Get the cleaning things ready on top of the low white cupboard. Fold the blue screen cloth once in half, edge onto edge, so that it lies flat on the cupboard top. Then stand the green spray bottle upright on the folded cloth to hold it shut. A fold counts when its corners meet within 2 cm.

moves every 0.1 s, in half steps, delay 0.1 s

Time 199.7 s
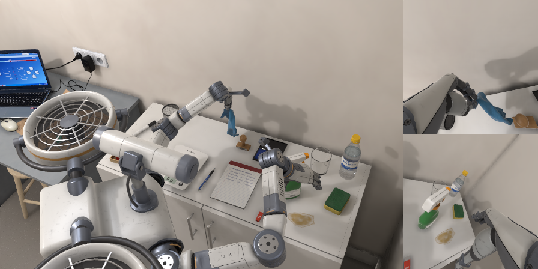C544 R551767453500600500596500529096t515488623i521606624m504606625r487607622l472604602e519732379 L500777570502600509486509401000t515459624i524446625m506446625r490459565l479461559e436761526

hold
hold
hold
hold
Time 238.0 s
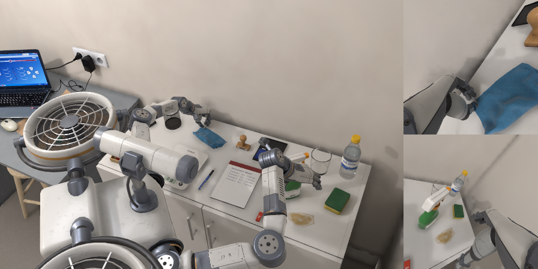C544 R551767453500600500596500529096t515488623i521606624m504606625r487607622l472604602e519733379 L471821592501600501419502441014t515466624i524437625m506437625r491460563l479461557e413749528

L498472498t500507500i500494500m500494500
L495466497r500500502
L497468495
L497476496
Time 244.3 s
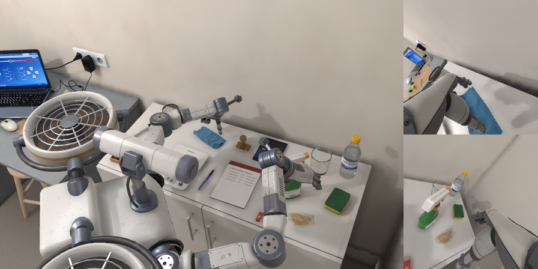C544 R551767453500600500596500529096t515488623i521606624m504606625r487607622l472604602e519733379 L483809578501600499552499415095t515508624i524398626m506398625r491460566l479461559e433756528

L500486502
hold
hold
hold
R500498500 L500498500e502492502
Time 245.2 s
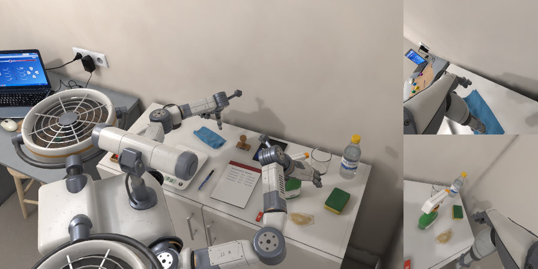C544 R551763453500600500596500529096t515488623i521606624m504606625r487607622l472604602e519729379 L483803579501600499553499415095t515508624i524398626m506398625r491460566l479461559e433751528

R500444500e498448500 L500444500e500450500
R500446500e498450500 L500446500e500452500
R500452500e500456500 L500454500e500456500
R500456500e500456500 L500456500e500456500
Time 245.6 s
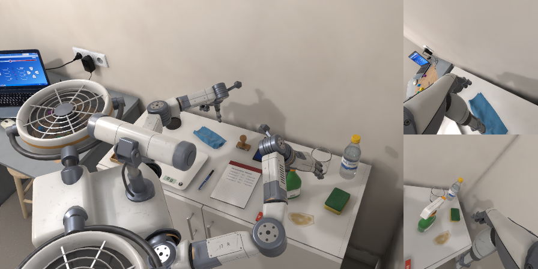C544 R551752453500600500596500529096t515488623i521606624m504606625r487607622l472604602e518719379 L483791579501600499553499415095t515508624i524398626m506398625r491460566l479461559e433741528

R500456500e500456500 L500458500e500456500
R500458500e500458500 L500458500e500458500
R500460500e500460500 L500462500e500460500
R500462500e500462500 L500462500e500460500
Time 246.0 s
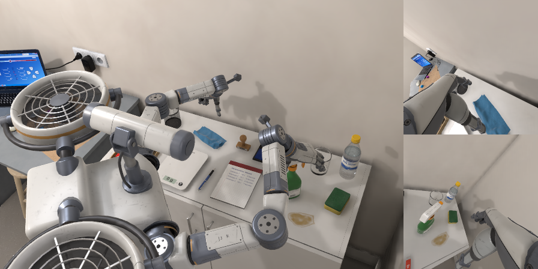C544 R551743453500600500596500529096t515488623i521606624m504606625r487607622l472604602e518710379 L483782579501600499553499415095t515508624i524398626m506398625r491460566l479461559e433732528

R500462500e500462500 L500462500e500460500
R500462500e500460500 L500460500e500462500
R500462500e500460500 L500462500e500462500
R500466500e500464500 L500466500e500462500
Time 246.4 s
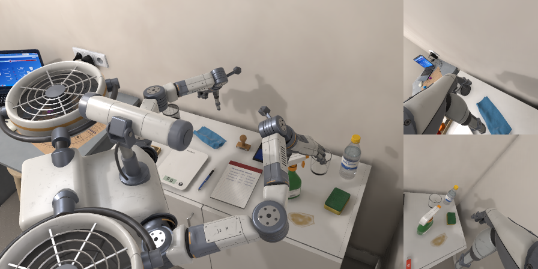C544 R551734453500600500596500529096t515488623i521606624m504606625r487607622l472604602e518701379 L483773579501600499553499415095t515508624i524398626m506398625r491460566l479461559e433723528

R500476500e502470498 L500476500e500466500
R502488500 L500488500e502480500
hold
hold
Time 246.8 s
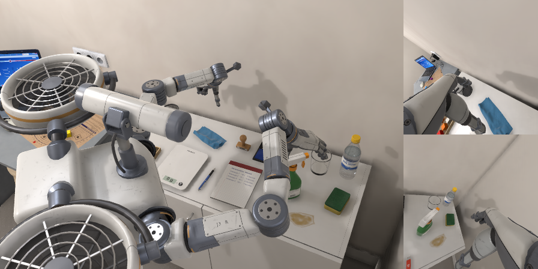C544 R551730453500600500596500529096t515488623i521606624m504606625r487607622l472604602e518695379 L483769579501600499553499415095t515508624i524398626m506398625r491460566l479461559e433716528

hold
hold
hold
L502498498498502500500
L505500495496504501500
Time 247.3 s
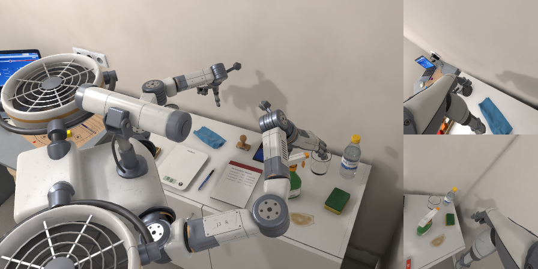C544 R551730453500600500596500529096t515488623i521606624m504606625r487607622l472604602e518695379 L483769579501600499553499415095t515508624i524398626m506398625r491460566l479461559e434716528

L510502490494510501500
L519504484491516504500
L524506479489522504500
L531506471485528505500
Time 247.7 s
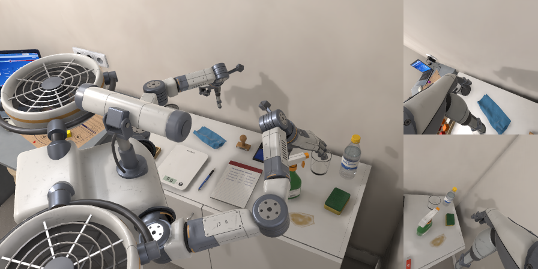C544 R551730453500600500596500529096t515488623i521606624m504606625r487607622l472604602e518695379 L486770576498600493545495411095t515508624i524398626m506398625r491460566l479461559e434717528

L535506464481534506500
L542506458479540508500e521512494
L545506454479544508500e525514493
L547506449477550507500e525512493
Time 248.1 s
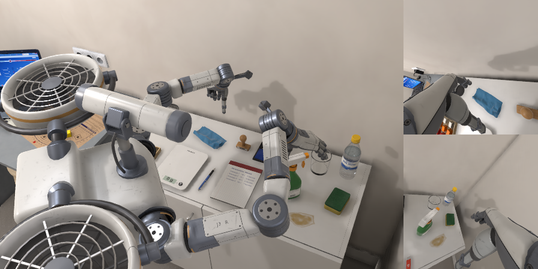C544 R551730453500600500596500529096t515488623i521606624m504606625r487607622l472604602e518695379 L495771566488597480516482403095t515508624i524398626m506398625r491460566l479461559e439719527

L549502443475556505500e525510493
L552502436475562507500e527510490
L552500434475566505500e531510490
L553496432476572503500e530512488
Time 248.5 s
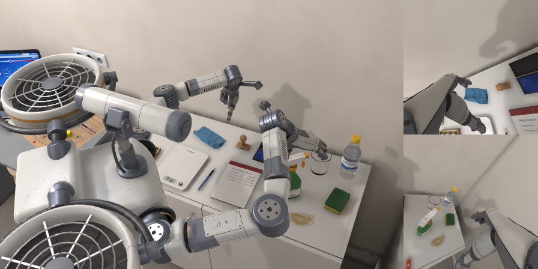C544 R551730453500600500596500529096t515488623i521606624m504606625r487607622l472604602e518695379 L504772554474592472480466408095t515508624i524398626m506398625r491460566l479461559e444720525

L551494430478576503500e530512486
L550494426478580501500e534512485
L548492429479580498500e531512483
L546490429480582494500e531512483
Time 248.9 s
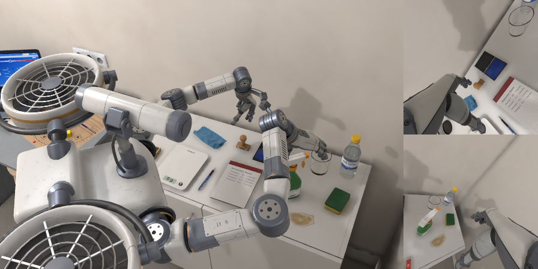C544 R551730453500600500596500529096t515488623i521606624m504606625r487607622l472604602e518695379 L514770538458588476435453440095t515508624i524398626m506398625r491460566l479461559e451723522

L544486429482584492500e529510482
L543486430485584487500e529512482
L543486432487582484500e528512480
L541486434488582482500e530512477
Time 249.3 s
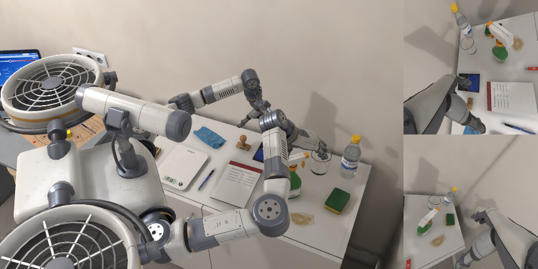C544 R551730453500600500596500529096t515488623i521606624m504606625r487607622l472604602e518695379 L523767524456589494411455496095t515508624i524398626m506398625r491460566l479461559e457725518

L540484436490580480500e528510478
L538484437491576477500e526510478
L536482439493572475500e524510479
L535482444494568473500e522508479
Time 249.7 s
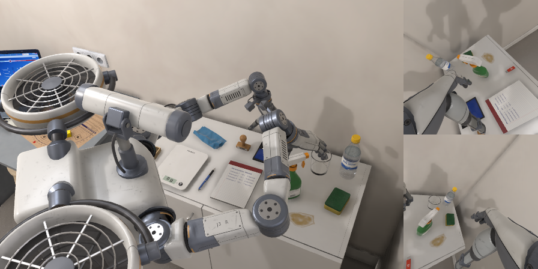C544 R551730453500600500596500529096t515488623i521606624m504606625r487607622l472604602e518695379 L532764510472595509418471550095t515508624i524398626m506398625r491460566l479461559e464728514

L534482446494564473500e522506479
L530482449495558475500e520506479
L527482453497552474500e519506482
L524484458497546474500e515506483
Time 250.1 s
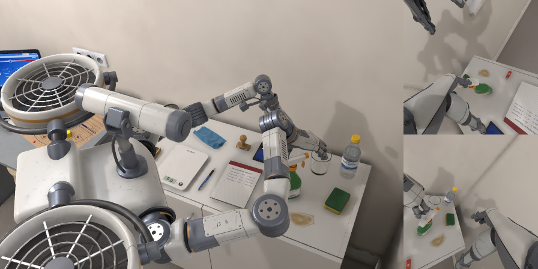C544 R551730453500600500596500529096t515488623i521606624m504606625r487607622l472604602e518695379 L540760499497599513446488583095t515508624i524398626m506398625r491460566l479461559e468729509

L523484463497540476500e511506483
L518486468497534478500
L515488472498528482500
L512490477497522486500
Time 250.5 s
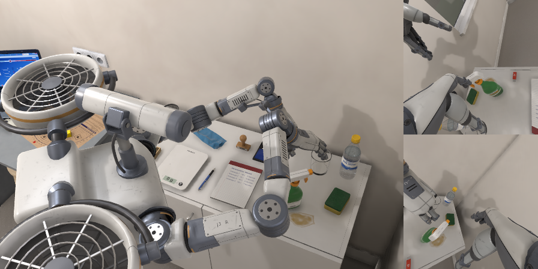C544 R551730453500600500596500529096t515488623i521606624m504606625r487607622l472604602e518695379 L545756491518598509470497595095t515508624i524398626m506398625r491460566l479461559e471730506

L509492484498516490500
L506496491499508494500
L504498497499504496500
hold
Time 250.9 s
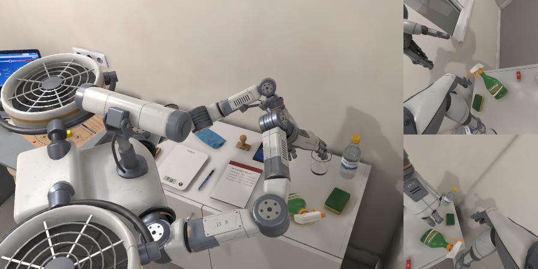C544 R551730453500600500596500529096t515488623i521606624m504606625r487607622l472604602e518695379 L547755488525597505480500598095t515508624i524398626m506398625r491460566l479461559e472730504

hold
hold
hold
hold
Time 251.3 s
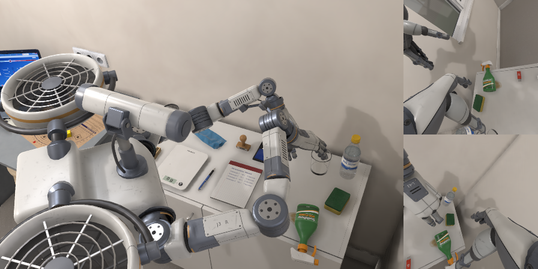C544 R551730453500600500596500529096t515488623i521606624m504606625r487607622l472604602e518695379 L547755488526597505480500598095t515508624i524398626m506398625r491460566l479461559e472730504

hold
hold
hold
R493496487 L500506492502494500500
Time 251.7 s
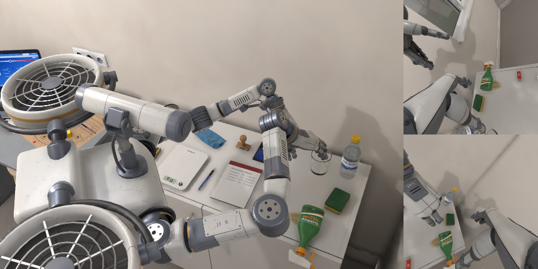C544 R551730453500600500596500529096t515488623i521606624m504606625r487607622l472604602e518695379 L547755488526597505480500598095t515508624i524398626m506398625r491460566l479461559e472730504

R488494474 L504514481502488498500
R480488453 L507526464503482495500
R472484436 L509536453505476495500
R466480425 L511544445505470495500
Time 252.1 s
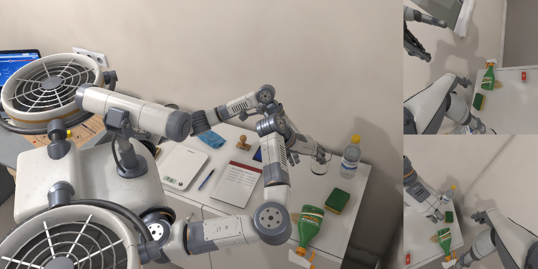C544 R548728446500600500596500529096t515488623i521606624m504606625r487607622l472604602e519694373 L548759483527596510470499595095t515508624i524398626m506398625r491460566l479461559e471734504

R465478421 L512546440505468493500
R465480420 L512548440506468491500e488548470
R465480420 L512548440506466491500
R466480423 L512546440505466493500
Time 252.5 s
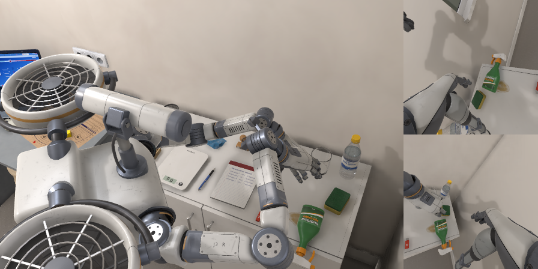C544 R540724429500600500596500529096t515488623i521606624m504606625r487607622l472604602e517693357 L550769471528594520447497585095t515508624i524398626m506398625r491460566l479461559e467744499

R469482429 L512546440505468493500
R476486446 L514548440506468491500
R484492464 L514546440506466491500t500501500i500499500m500499501
R493496485 L513546444507468492500m500499501e507518454
